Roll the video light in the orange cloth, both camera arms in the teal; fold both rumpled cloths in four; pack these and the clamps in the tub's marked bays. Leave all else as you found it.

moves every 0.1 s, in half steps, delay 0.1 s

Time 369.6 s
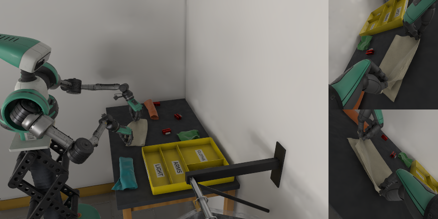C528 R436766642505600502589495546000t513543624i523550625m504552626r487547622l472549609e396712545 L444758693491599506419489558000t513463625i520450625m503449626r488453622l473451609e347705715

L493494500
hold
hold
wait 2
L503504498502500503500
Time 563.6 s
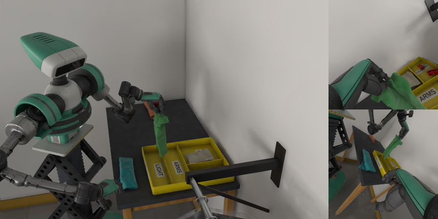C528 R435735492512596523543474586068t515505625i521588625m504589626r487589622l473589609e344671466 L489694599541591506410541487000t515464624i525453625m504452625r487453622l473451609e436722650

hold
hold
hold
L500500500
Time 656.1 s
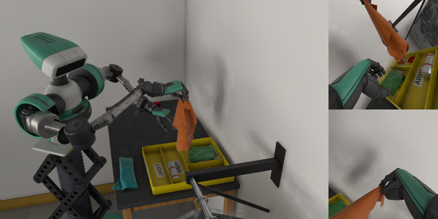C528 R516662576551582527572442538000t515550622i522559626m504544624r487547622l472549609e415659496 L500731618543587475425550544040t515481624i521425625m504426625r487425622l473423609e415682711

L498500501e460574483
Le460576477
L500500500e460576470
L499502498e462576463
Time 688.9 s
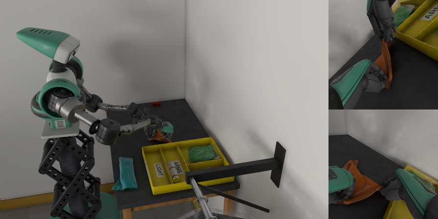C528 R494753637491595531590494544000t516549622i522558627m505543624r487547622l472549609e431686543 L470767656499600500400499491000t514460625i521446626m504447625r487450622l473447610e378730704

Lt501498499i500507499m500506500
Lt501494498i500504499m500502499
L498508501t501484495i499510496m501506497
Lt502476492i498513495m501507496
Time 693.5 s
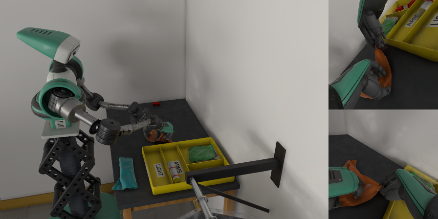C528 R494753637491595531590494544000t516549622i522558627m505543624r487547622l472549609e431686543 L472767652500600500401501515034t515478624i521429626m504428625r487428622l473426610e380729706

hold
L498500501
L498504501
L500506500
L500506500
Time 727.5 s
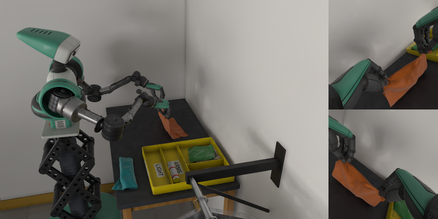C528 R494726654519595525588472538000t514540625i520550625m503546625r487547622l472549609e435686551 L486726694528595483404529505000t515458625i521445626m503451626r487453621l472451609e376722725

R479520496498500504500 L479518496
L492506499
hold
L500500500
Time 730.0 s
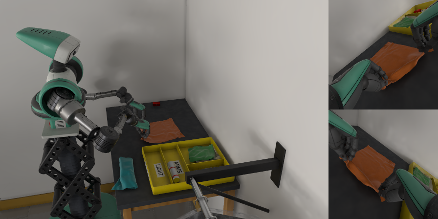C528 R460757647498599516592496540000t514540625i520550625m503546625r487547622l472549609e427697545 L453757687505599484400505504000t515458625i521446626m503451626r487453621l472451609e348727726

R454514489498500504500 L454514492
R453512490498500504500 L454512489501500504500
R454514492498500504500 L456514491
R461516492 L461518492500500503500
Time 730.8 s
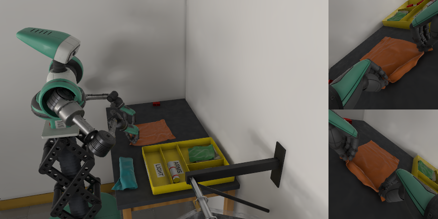C528 R444763644494599514592500540000t514540625i520550625m503546625r487547622l472549609e423701542 L436763684500599484400501505000t515458625i521446626m503451626r487453621l472451609e334725727

R494504499
hold
hold
hold
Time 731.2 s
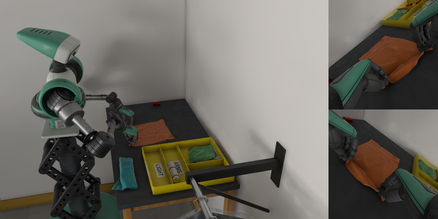C528 R443765643494599514592500540000t514540625i520550625m503546625r487547622l472549609e422702541 L435765684500599484400501505000t515458625i521446626m503451626r487453621l472451609e333725727

hold
R500500500t503520492i500488495m501497498r500501500l500501500
Rt502507497i501499499m500507500r499509501l499507501
R500502500t501491500i500513501m500518501r499516501l498519501
R500500500t501482501i500518501m499521501r500519501l501520500
R500498500t501481501i499520500m500516500r501511499l501515499
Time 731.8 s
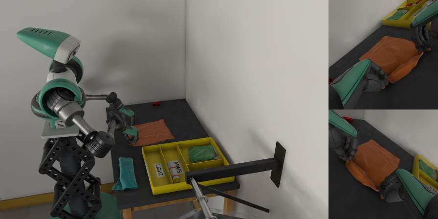C528 R443765643494599514592500540000t514542623i522554626m504553625r487555622l471557610e422702542 L435765684500599484400501505000t515458625i521446626m503451626r487453621l472451609e333725727

R500492500t500490500i500509499r501508499
R502486499m501503500l501502499
R502480496e506486495
R502484496
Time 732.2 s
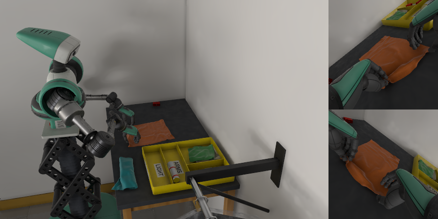C528 R443764643494599514592500540030t515524624i521570626m503569625r487568622l472572610e422702541 L435765684500599484400501505000t515458625i521446626m503451626r487453621l472451609e333725727

R502492499
hold
hold
R504476495499502498500t500495500i500505500m500506500r500506500l500506500
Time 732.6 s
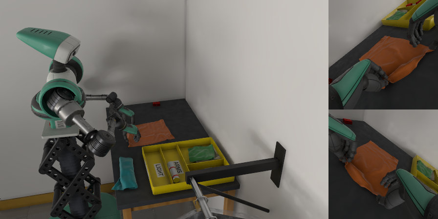C528 R443762643494599514592500540031t515524624i521570625m504569625r488570622l473571609e423700541 L435765684500599484400501505000t515458625i521446626m503451626r487453621l472451609e333725727

R509452488498506494500t500489500i500511500m500511500r500511500l500509500
R519440476497508492500t500488500i500512500m500512500r500512500l500511500
R529444466496508491500t500492500m500507500l500508500
R537452452495506494500r500503500
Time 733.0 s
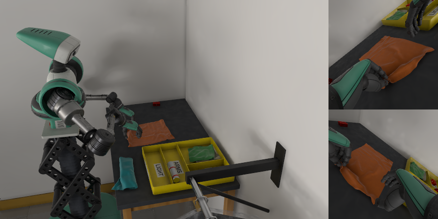C528 R446753639498599513593497536052t515513624i521581625m504581625r487581622l473582609e423697539 L435765684500599484400501505000t515458625i521446626m503451626r487453621l472451609e333725727

R544458442495506494500
R553464430496508495500e478450447
R556468425498508494500
R560474417495506494500
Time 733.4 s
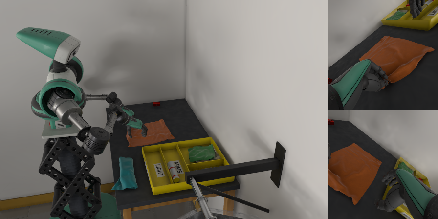C528 R456744627503599510595494532056t515511624i521583625m504582625r487583622l473585609e420689530 L435765684500599484400501505000t515458625i521446626m503451626r487453621l472451609e333725727

R562478416495506494500
R562484416496506495500
R562490419496508495500
R560494423496506495500
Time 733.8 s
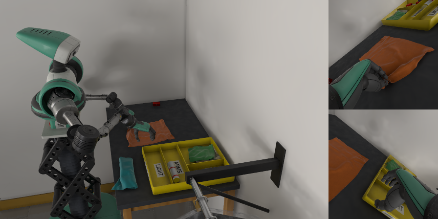C528 R468740610507599507596491528056t515511624i521583625m504582625r487583622l473585609e412681521 L435765684500599484400501505000t515458625i521446626m503451626r487453621l472451609e333725727

R560498423498506494500
R558500421499506496500
R559500418498506497500
R560500420498506497500
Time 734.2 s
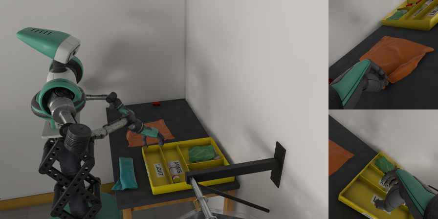C528 R480740594510599506596489524056t515511624i521583625m504582625r487583622l473585609e406676516 L435765684500599484400501505000t515458625i521446626m503451626r487453621l472451609e333725727

R561500422498504497500
R559500426498504497500
R558500431498506497500
R553504440
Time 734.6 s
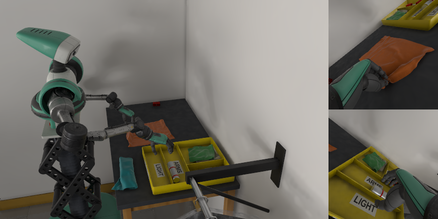C528 R492740578512599504597487521056t515511624i521583625m504582625r487583622l473585609e403673514 L435765684500599484400501505000t515458625i521446626m503451626r487453621l472451609e333725727

R548512451500502497500
R538522464
R528528474499502498500
R515520486e508500504
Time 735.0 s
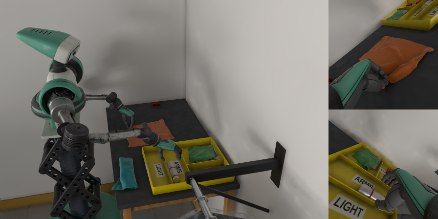C528 R501743568513599504597486520056t515511624i521583625m504582625r487583622l473585609e404674514 L435765684500599484400501505000t515458625i521446626m503451626r487453621l472451609e333725727

hold
hold
hold
hold
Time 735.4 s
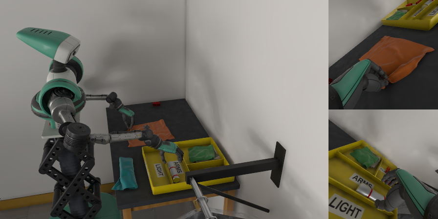C528 R502745567514599503597486519056t515511624i521583625m504582625r487583622l473585609e405674515 L435765684500599484400501505000t515458625i521446626m503451626r487453621l472451609e333725727

R503514498t500502500i500499500m500499500r500496500l500495500
R505530496500498503500t500507500i499497500
R508538497t500503500i500498500m500498500r500498500l500498500
R509536498t500503500i500498500r500498500l500499500
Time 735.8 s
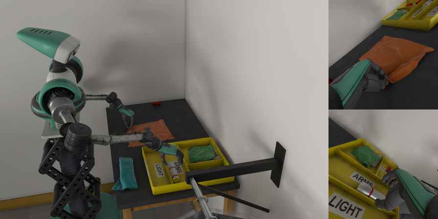C528 R503749567512599503597487520051t515515624i521581625m504581625r487579622l473580609e406675516 L435765684500599484400501505000t515458625i521446626m503451626r487453621l472451609e333725727

R507536500498500501500t501510499i500494500m500496500r500499500
R506534501t500501500i500499500m500499500
R504522499t500508499i500495499m500497499
Rt499495500i500501500m500499500
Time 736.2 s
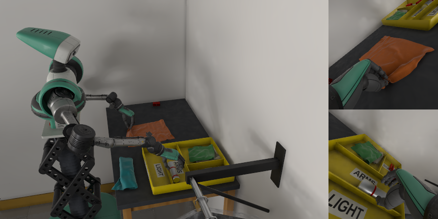C528 R504756567511599502597488520043t516520624i521577625m504578625r488579622l473580609e409678518 L435765684500599484400501505000t515458625i521446626m503451626r487453621l472451609e333725727

R500500500
hold
hold
R503500500
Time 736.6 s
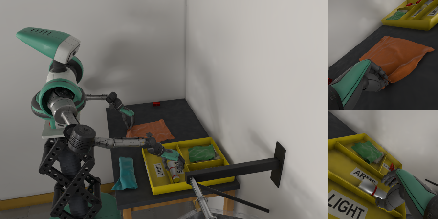C528 R505756567512599502597488520046t515517624i521578625m504577625r488579622l473580609e409679518 L435765684500599484400501505000t515458625i521446626m503451626r487453621l472451609e333725727

R508502501502502499500
R511502502
R511502502
R510504503
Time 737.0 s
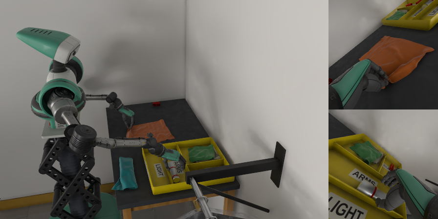C528 R506757567512599503597487519047t515516624i521578625m504577625r488579622l473580609e410679519 L435765684500599484400501505000t515458625i521446626m503451626r487453621l472451609e333725727

R511506504
R510510503t501501501
R511514502
R510512500
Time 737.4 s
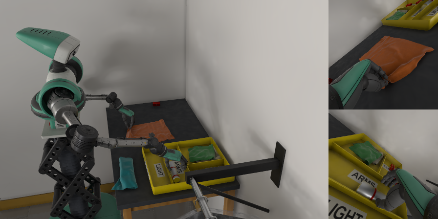C528 R508757567512599503597488519048t515515624i521578625m504577625r488579622l473580609e411680520 L435765684500599484400501505000t515458625i521446626m503451626r487453621l472451609e333725727

R499500498
Rt501504500
Rt501504500
hold
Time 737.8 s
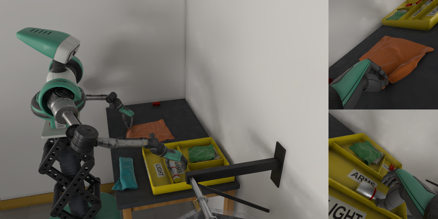C528 R508757567512599503597488519048t515515625i521578625m504577625r488579622l473580609e411680520 L435765684500599484400501505000t515458625i521445626m503451626r487453621l472451609e333725727

hold
hold
R503502500
R507500502t500503499
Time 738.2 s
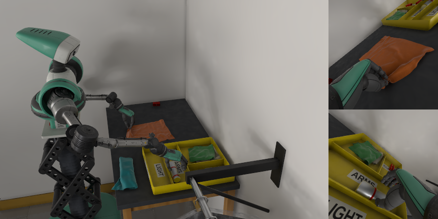C528 R508757567512599503597488519047t515515625i521578625m504577625r488579622l473580609e411680520 L435765684500599484400501505000t515458625i521445626m503451626r487453621l472451609e333725727

R510498503
R512496503
R514494502
R514496502t500502500
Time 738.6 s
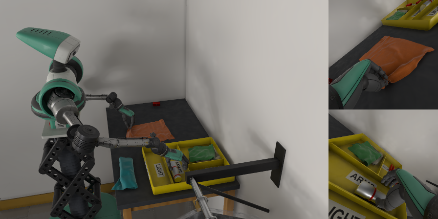C528 R510757568512599503597488519046t515516624i521578625m504577625r488579622l473580609e412681521 L435765684500599484400501505000t515458625i521446626m503451626r487453621l472451609e333725727

R512498503
R512500503
R514500502
R514502502
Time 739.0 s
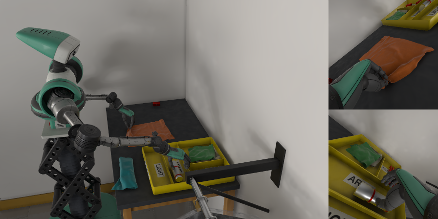C528 R512755568512599503597488519047t515516624i521578625m504577625r488579622l473580609e414681522 L435765684500599484400501505000t515458625i521446626m503451626r487453621l472451609e333725727

R513502500
R513504500t500502501
R514504502
R512506503
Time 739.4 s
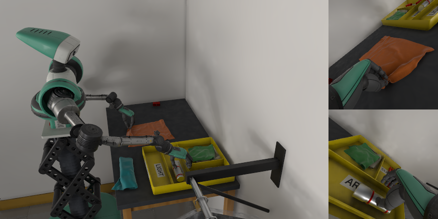C528 R515755569512599503597488519044t515519624i521578625m504577625r488579622l473580609e415681523 L435765684500599484400501505000t515458625i521446626m503451626r487453621l472451609e333725727

R511506502t500497500
R512508499
R510506500t500499500
R506502501
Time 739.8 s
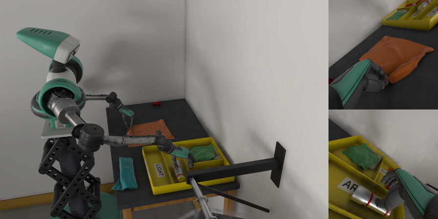C528 R517754569512599503597488519048t515514625i521578625m504577625r488579622l473580609e417682525 L435765684500599484400501505000t515458625i521446626m503451626r487453621l472451609e333725727

R502500499
Rt500502500
hold
R500500500
hold
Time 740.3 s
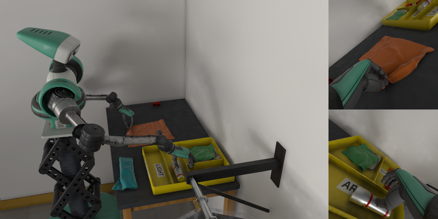C528 R517754569512599503597488519047t515516625i521578625m504577625r488579622l473580609e417682525 L435765684500599484400501505000t515458625i521446626m503451626r487453621l472451609e333725727

hold
R497496500
R494492499t500501499
R488492497
R478496497t500499500
R472504493498500501500
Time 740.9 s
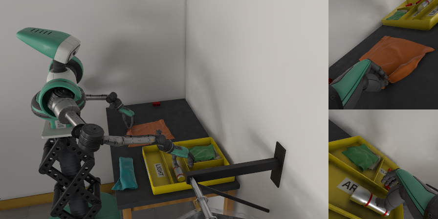C528 R516753569512599503597487519046t515517624i521578625m504577625r488579622l473580609e416681524 L435765684500599484400501505000t515458625i521446626m503451626r487453621l472451609e333725727

R471508494498498504500
R478514494
R485518496
R493514500
